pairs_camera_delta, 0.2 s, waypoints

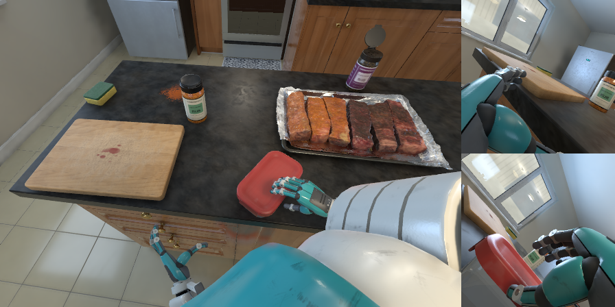R 106 94 414, -62 13 77, -60 -72 -36, 43, tips 10 5 82, 14 58 83, 3 59 83, -8 58 80, -19 58 72. L -104 171 431, 26 -75 61, 94 35 4, 63, tips 10 25 69, 14 -87 70, 3 -88 71, -8 -88 68, -20 -83 54. Head -38 53. Camera 472, 0 -60 -80

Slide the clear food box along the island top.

R: position x=+2 y=+9 z=+12 grip=-21 thumb thumb_x=+1 thumb_y=+19 thumb_z=-4 index index_x=+0 index_y=-11 index_z=-2 middle middle_x=+0 middle_y=-8 middle_z=-1 ring ring_x=+0 ring_y=-2 ring_z=+0 little little_x=+0 little_y=-1 little_z=+1 | L: position x=+0 y=+0 z=+0 thumb thumb_x=+0 thumb_y=+0 thumb_z=+0 ring ring_x=+0 ring_y=+1 ring_z=+0 little little_x=+0 little_y=+0 little_z=+0
